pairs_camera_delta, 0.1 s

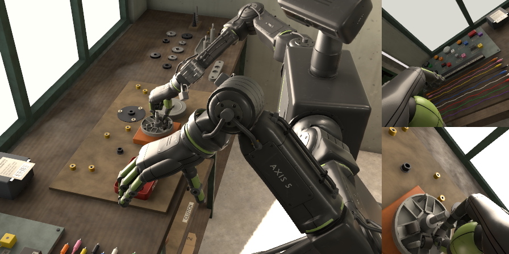R -109 -37 1562, -5 73 68, -100 -8 2, 2, tips 15 34 125, 16 59 126, 6 44 68, -10 40 60, -21 40 55. L -43 110 725, -1 80 59, 99 8 -9, 96, tips 15 12 123, 21 -106 124, 4 -106 125, -13 -107 122, -28 -104 102. Base. Camera 976, 1 -81 -59

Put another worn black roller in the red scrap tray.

R: position x=+0 y=-4 z=-3 grip=-2 thumb thumb_x=+0 thumb_y=+7 thumb_z=-2 index index_x=+1 index_y=-8 index_z=-3 middle middle_x=+0 middle_y=+0 middle_z=-3 ring ring_x=+0 ring_y=+1 ring_z=-2 little little_x=+0 little_y=+1 little_z=-2 | L: position x=+0 y=+0 z=+0 | base forward=+0 left=+0 turn_left=+0.0
